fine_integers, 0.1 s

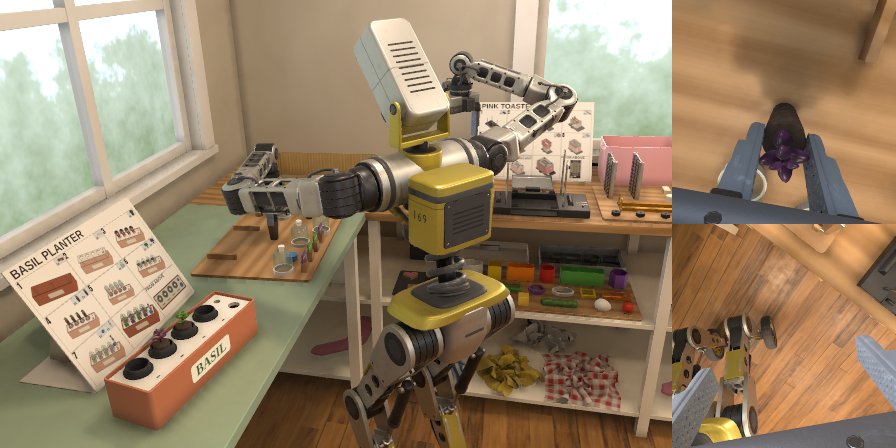R 281 -350 1117, 0 0 -100, 0 -100 0, 110. L 543 166 897, 0 0 -100, 71 -70 0, 32. Base. Camera -1014 868 1583, 79 -47 -39, -53 -85 -6
28100,-34970,111650,-31399,5,-9,11000,54310,16627,89660,-28926,-12157,8,3156,0,0,0

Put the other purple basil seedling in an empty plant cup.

28095,-34967,111655,-31400,5,-10,11000,53594,17305,90860,-28933,-12170,2,2571,-2,2,1
